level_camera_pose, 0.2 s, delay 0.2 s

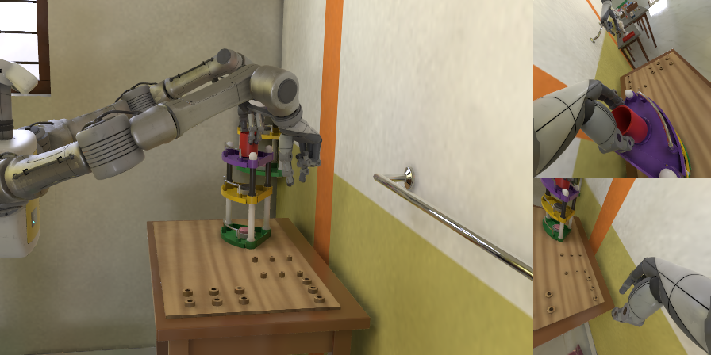R 76 323 1446, 0 100 0, 62 0 78, 17, tips 15 27 134, 17 75 135, 7 47 80, -11 43 71. L -43 335 2036, 0 100 0, -45 0 89, 52, tips 13 -16 134, 26 -83 135, 7 -84 135, -11 -47 60. Base. Camera 663, 1 22 98, 100 -3 0
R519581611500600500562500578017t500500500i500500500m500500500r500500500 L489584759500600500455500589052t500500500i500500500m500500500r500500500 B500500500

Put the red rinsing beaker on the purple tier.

Rt500501500r500501499 L489584758501600500455500589037t501489499i499506499m500505499
